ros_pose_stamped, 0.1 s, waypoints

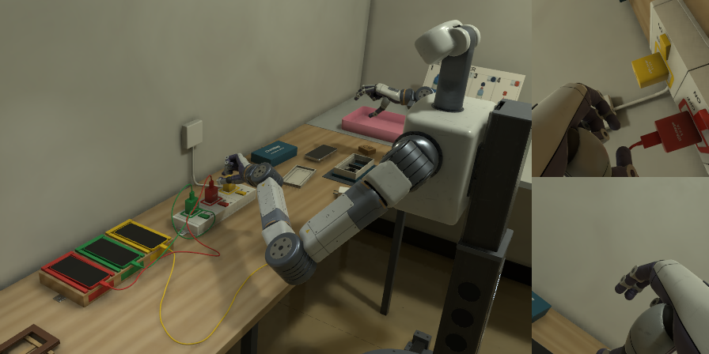R 458 -521 222, 70 11 -70, 70 10 71, 69, tips 15 5 124, 23 88 126, 6 89 125, -10 40 66, -22 40 59. L 659 135 125, 91 25 -35, -29 95 -9, 11, tips 17 -29 107, 17 -65 108, 6 -43 74, -10 -41 65, -22 -39 60. Base. Camera -246 1421 894, 45 -78 -44, -85 -52 5
right_pose: {position: {x: 0.4583, y: -0.5207, z: 0.2216}, orientation: {x: 0.602, y: 0.699, z: 0.293, w: 0.250}}
right_gripper: {position: 0.0687}
right_thumb: {thumb_x: 0.0146, thumb_y: 0.0048, thumb_z: 0.1241}
right_index: {index_x: 0.0233, index_y: 0.0885, index_z: 0.1257}
right_middle: {middle_x: 0.0062, middle_y: 0.0886, middle_z: 0.1253}
right_ring: {ring_x: -0.0098, ring_y: 0.0400, ring_z: 0.0658}
right_little: {little_x: -0.0215, little_y: 0.0395, little_z: 0.0594}
left_pose: {position: {x: 0.6592, y: 0.1352, z: 0.1249}, orientation: {x: -0.146, y: 0.807, z: 0.050, w: 0.570}}
left_gripper: {position: 0.0106}
left_thumb: {thumb_x: 0.0172, thumb_y: -0.0285, thumb_z: 0.1065}
left_index: {index_x: 0.0174, index_y: -0.0652, index_z: 0.1077}
left_middle: {middle_x: 0.0064, middle_y: -0.0431, middle_z: 0.0738}
left_ring: {ring_x: -0.0099, ring_y: -0.0409, ring_z: 0.0652}
left_little: {little_x: -0.0215, little_y: -0.0391, little_z: 0.0597}
base: {forward: 0.0000, left: 0.0000, turn_left: 0.000}

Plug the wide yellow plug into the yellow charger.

right_pose: {position: {x: 0.4587, y: -0.5204, z: 0.2205}, orientation: {x: 0.602, y: 0.699, z: 0.293, w: 0.250}}
right_gripper: {position: 0.0685}
right_thumb: {thumb_x: 0.0140, thumb_y: 0.0054, thumb_z: 0.1237}
right_index: {index_x: 0.0232, index_y: 0.0884, index_z: 0.1257}
right_middle: {middle_x: 0.0062, middle_y: 0.0892, middle_z: 0.1254}
right_ring: {ring_x: -0.0098, ring_y: 0.0399, ring_z: 0.0657}
right_little: {little_x: -0.0214, little_y: 0.0395, little_z: 0.0595}
left_pose: {position: {x: 0.6524, y: 0.1369, z: 0.1349}, orientation: {x: -0.143, y: 0.811, z: 0.053, w: 0.564}}
left_gripper: {position: 0.0119}
left_thumb: {thumb_x: 0.0172, thumb_y: -0.0284, thumb_z: 0.1065}
left_index: {index_x: 0.0174, index_y: -0.0648, index_z: 0.1077}
left_middle: {middle_x: 0.0064, middle_y: -0.0437, middle_z: 0.0733}
left_ring: {ring_x: -0.0099, ring_y: -0.0401, ring_z: 0.0654}
left_little: {little_x: -0.0213, little_y: -0.0392, little_z: 0.0597}
base: {forward: -0.0001, left: 0.0004, turn_left: -0.001}
